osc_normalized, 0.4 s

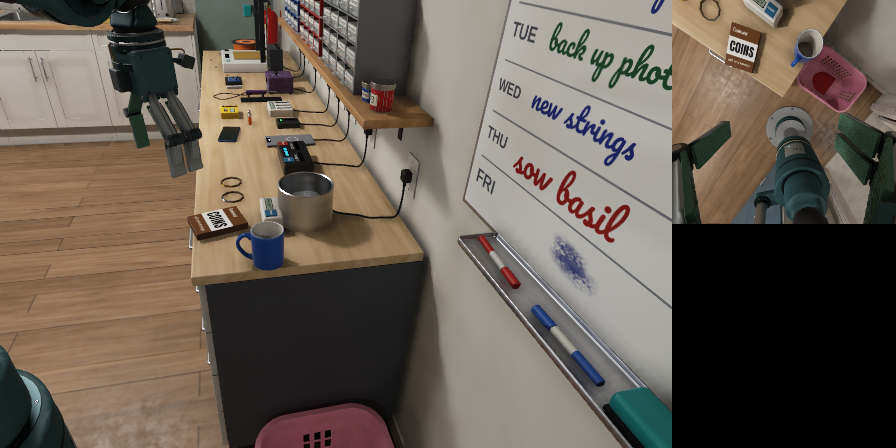R 483 12 304, 3 -4 -100, -22 -98 3, 164. Camera -29 -674 676, 73 42 -54, 52 -85 5

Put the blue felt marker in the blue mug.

[0.000, 0.000, -0.094, 0.000, 0.000, 0.000, -1.00]
